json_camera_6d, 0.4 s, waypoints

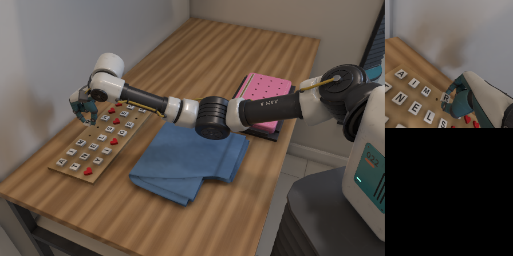R -329 -25 1003, -1 75 66, -94 -24 26, 10, tips 15 28 125, 16 63 126, 7 44 67, -10 40 60, -21 40 54. Base. Camera 710, 0 -76 -65
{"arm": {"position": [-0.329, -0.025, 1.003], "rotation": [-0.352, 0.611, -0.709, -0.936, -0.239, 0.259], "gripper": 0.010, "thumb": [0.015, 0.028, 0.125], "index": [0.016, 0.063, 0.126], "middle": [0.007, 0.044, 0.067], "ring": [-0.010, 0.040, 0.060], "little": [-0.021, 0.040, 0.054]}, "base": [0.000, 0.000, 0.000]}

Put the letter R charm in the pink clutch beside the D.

{"arm": {"position": [-0.283, -0.055, 1.003], "rotation": [-0.132, 0.646, -0.752, -0.991, -0.098, 0.090], "gripper": 0.000, "thumb": [0.016, 0.039, 0.122], "index": [0.017, 0.052, 0.123], "middle": [0.007, 0.044, 0.064], "ring": [-0.010, 0.041, 0.057], "little": [-0.021, 0.041, 0.052]}, "base": [0.000, 0.000, 0.000]}
